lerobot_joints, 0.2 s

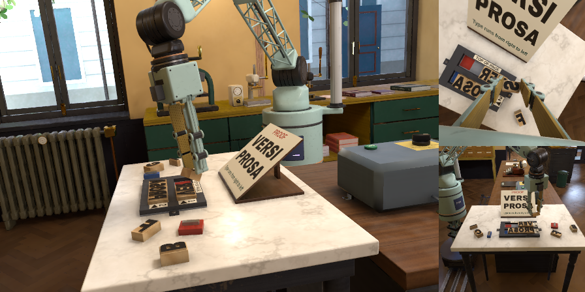R joints 11 53 66 7 65 27, 979 -152 118, -3 13 -99, 66 74 7, 50. Torso joints 196. Base. Camera 1795 174 356, -93 -29 -23, -28 96 -8
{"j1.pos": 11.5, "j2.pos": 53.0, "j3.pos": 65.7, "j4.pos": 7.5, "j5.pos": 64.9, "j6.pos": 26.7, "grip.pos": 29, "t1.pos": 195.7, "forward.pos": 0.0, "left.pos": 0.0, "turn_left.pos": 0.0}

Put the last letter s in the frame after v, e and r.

{"j1.pos": 11.2, "j2.pos": 54.2, "j3.pos": 63.1, "j4.pos": 4.5, "j5.pos": 69.6, "j6.pos": 19.8, "grip.pos": 25, "t1.pos": 195.7, "forward.pos": 0.0, "left.pos": 0.0, "turn_left.pos": 0.0}
